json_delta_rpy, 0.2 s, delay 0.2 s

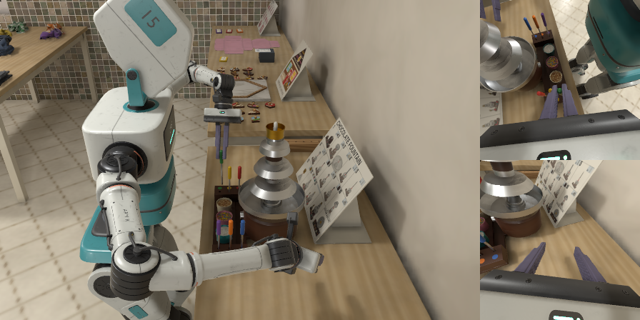R 530 -265 136, 38 66 -64, 87 -50 0, 74. L 290 154 203, -5 -49 -87, -99 11 0, 12. Base. Camera 336 -1056 910, 1 86 -51, 100 -2 0

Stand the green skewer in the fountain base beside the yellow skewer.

{"left": {"position": {"x": -0.9, "y": -0.7, "z": -0.9}, "rotation": {"roll": -0.1, "pitch": 0.0, "yaw": -0.3}, "grip": 0.00}}
